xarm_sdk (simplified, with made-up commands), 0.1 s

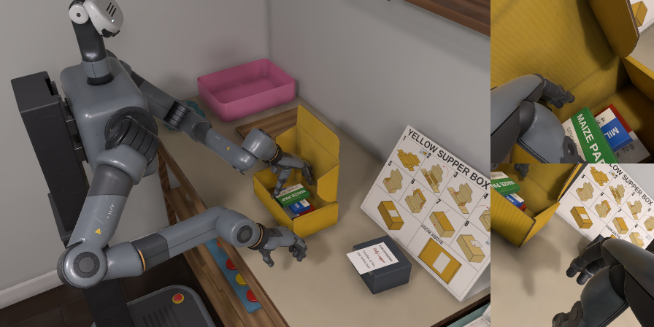R 341 -403 96, 13 -1 -99, 99 -1 13, 52, tips 17 12 123, 27 81 125, 6 81 124, -16 81 120. L 517 -169 96, 1 0 -100, -100 -2 -1, 96, tips 17 15 121, 29 -104 124, 6 -109 124, -18 -109 121. Base. Camera -108 -1217 1123, 32 73 -61, 89 -45 -6
right.set_servo_cartesian([341.2, -402.8, 96.2, 172.5, 0.4, 89.6])
right.set_gripper_position(463)
right.move_thumb(16.7, 12.3, 123.4)
right.move_index(26.7, 81.0, 124.6)
right.move_middle(5.6, 81.3, 124.3)
right.move_ring(-15.7, 81.5, 120.5)
left.set_servo_cartesian([516.6, -168.6, 95.5, -179.5, -0.1, -89.1])
left.set_gripper_position(850)
left.move_thumb(17.1, 14.6, 121.3)
left.move_index(28.8, -103.6, 124.3)
left.move_middle(5.6, -108.5, 123.6)
left.move_ring(-18.2, -108.7, 120.6)
base.move(0.0, 0.0, 0.0)

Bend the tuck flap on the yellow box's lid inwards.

right.set_servo_cartesian([341.2, -403.0, 113.0, 172.5, 0.4, 89.6])
right.set_gripper_position(468)
right.move_thumb(16.8, 12.4, 123.4)
right.move_index(26.5, 80.4, 125.4)
right.move_ring(-15.9, 81.6, 120.5)
left.set_servo_cartesian([516.7, -168.8, 112.4, -179.5, -0.2, -89.2])
left.set_gripper_position(848)
left.move_thumb(17.2, 15.6, 121.1)
left.move_index(29.0, -107.7, 122.6)
left.move_middle(5.6, -108.7, 123.5)
left.move_ring(-18.5, -108.6, 120.6)
